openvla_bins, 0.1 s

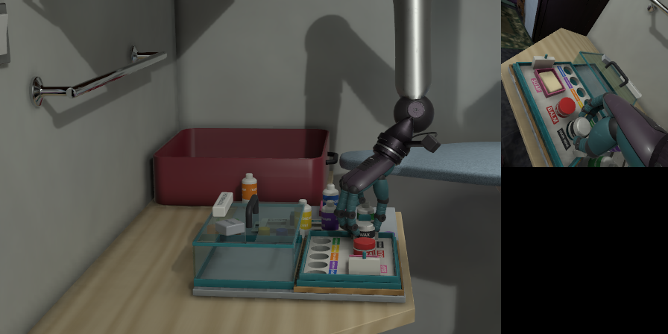R 215 113 1583, 2 97 23, -92 10 -37, 33, tips 15 21 124, 24 69 125, 6 69 125, -10 43 56, -22 42 50. Base. Camera 541, -2 -97 -23

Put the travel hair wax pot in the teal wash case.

128 130 129 128 128 128 48 128 128 128 128 128 128 128 128 128 128 128 128 128 128 128 128 128 128
